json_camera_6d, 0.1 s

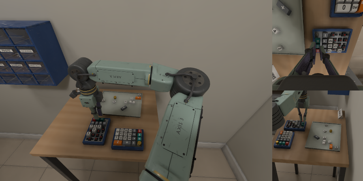R -192 117 567, 0 78 62, -6 62 -78, 11. Base. Camera 510, 0 -78 -62
{"arm": {"position": [-0.192, 0.117, 0.567], "rotation": [0.998, 0.031, -0.046, -0.055, 0.620, -0.782], "gripper": 0.011}, "base": [0.000, 0.000, 0.000]}

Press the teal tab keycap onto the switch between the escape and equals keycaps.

{"arm": {"position": [-0.191, 0.123, 0.572], "rotation": [0.998, 0.032, -0.046, -0.056, 0.620, -0.783], "gripper": 0.000}, "base": [0.000, 0.000, 0.000]}
